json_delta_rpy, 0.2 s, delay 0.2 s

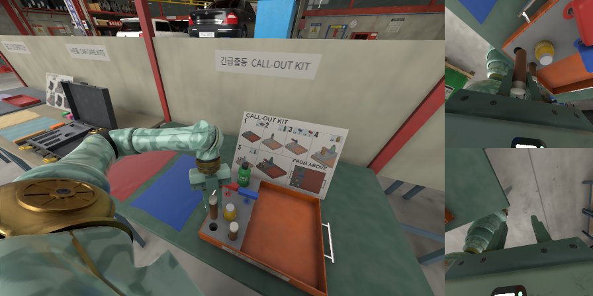R 418 -436 229, 0 -1 -100, 13 -99 1, 50. L 312 233 151, -23 -30 -92, 79 -61 0, 25. Base. Head 40 38. Camera 142 55 561, 60 51 -62, 64 -77 0

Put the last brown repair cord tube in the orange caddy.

{"left": {"position": {"x": -0.6, "y": -1.0, "z": -6.5}, "rotation": {"roll": -0.1, "pitch": 0.2, "yaw": -0.4}, "grip": 0.01}}
